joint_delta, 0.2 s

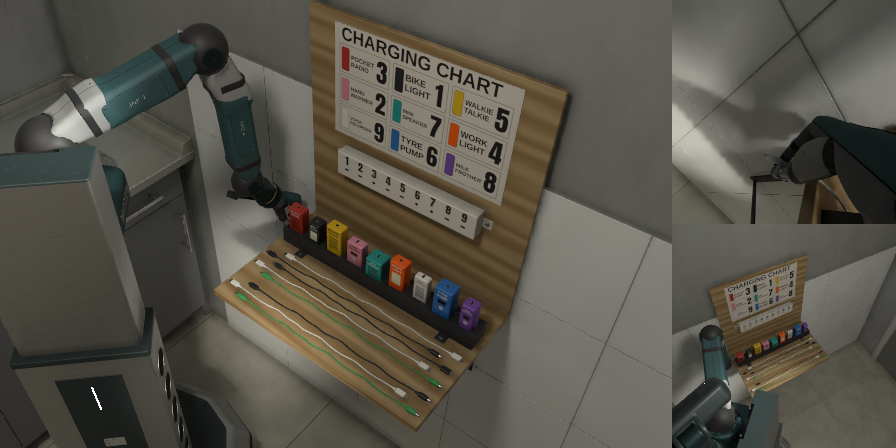R joints 64 66 110 -34 -24, 280 -448 809, -19 -15 -97, 70 -71 -3, 0, tips 15 43 125, 16 54 126, 6 44 73. Torso joints 784. Base. Camera -1007 -406 1989, 73 -9 -67, -12 -99 0

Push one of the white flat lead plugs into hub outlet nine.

R499500500500501501t501502499i501498499m500500499
